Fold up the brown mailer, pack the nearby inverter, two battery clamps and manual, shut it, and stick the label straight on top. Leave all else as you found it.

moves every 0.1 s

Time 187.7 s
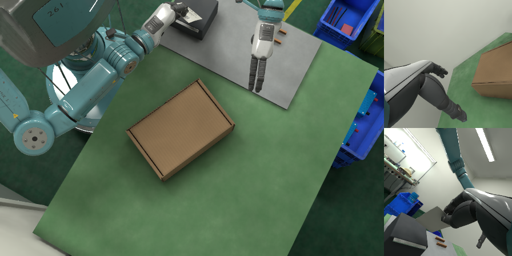C578 R491800391549574545555433550000t515542623i521552625m504554624e404787307 L541799351494590458512543590096t515513623i521393624m504393625e525739454

R500489480500520500500e468541528
R499494478500520499500
R499497477500520499500
R500499477500519500500
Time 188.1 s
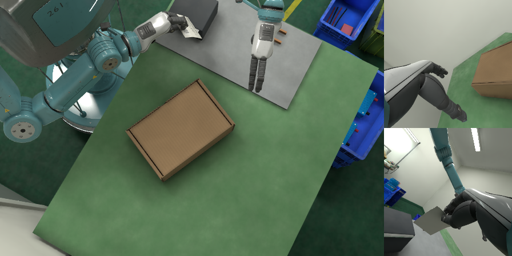C578 R491797380561574529567433532000t515542623i521552625m504554624e391802319 L541799351494590458512543590096t515513623i521393624m504393625e525739454

R500499477500519500500
R500500478500519500500
R500499478500520500500
R500499477499520500500
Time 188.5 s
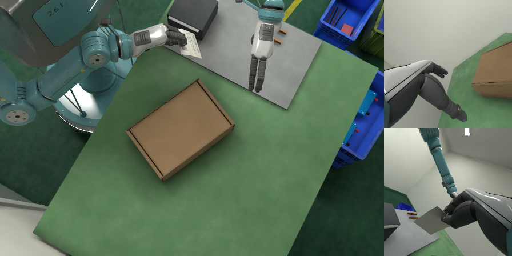C578 R491797370566574511574433511000t515542623i521552625m504554624e384809332 L541799351494590458512543590096t515513623i521393624m504393625e525739454

R500500477499519500500t500509496m500497499
R500499478500519499500
R500499478500519499500
R500500478499519500500e499504528
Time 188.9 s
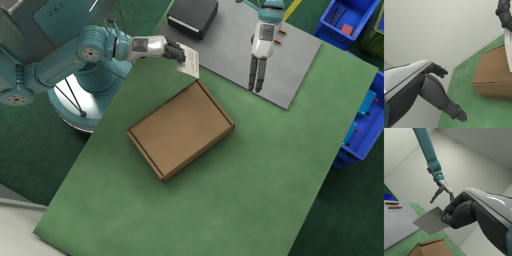C578 R491797359567574492573433490000t515542623i521552625m504554624e380813345 L541799351494590458512543590096t515513623i521393624m504393625e525739454

R501500478499519500500e504502517
R501499477500519500500e507500512
R501499477500519500500e509499507
R501499477500519500500e511498506
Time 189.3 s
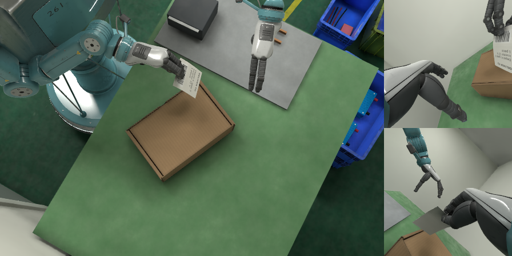C578 R491797348561574473568433470000t515542623i521552625m504554624e383814351 L541799351494590458512543590096t515513623i521393624m504393625e525739454

R501499477499519500500e514498502
R501499478499519500500e518496495
R501500478500519500500e520494489
R501499477500519500500e522492486
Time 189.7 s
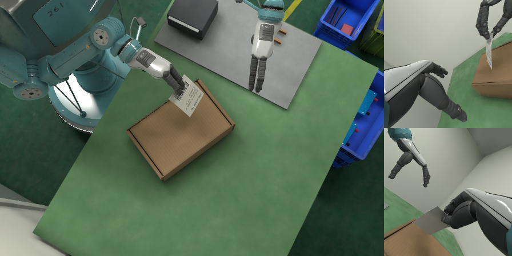C578 R491797338551574457556433452000t515542623i521552625m504554624e390812349 L541799351494590458512543590096t515513623i521393624m504393625e525739454

R501499477500519500500e524490486
R502500477500519501500e525489485
R502502474500518501500e523488482
R502505470500515500500e517488479
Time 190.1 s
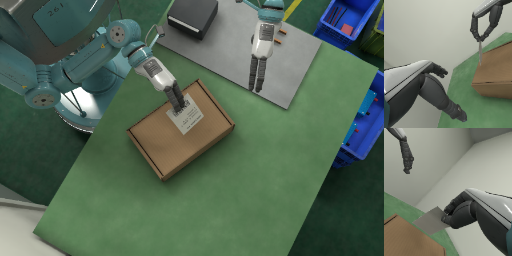C578 R492797326538574444541433438000t515542623i521552625m504554624e400807342 L541799351494590458512543590096t515513623i521393624m504393625e525739454

R501505473500511500500e509492484
R500503485
hold
hold
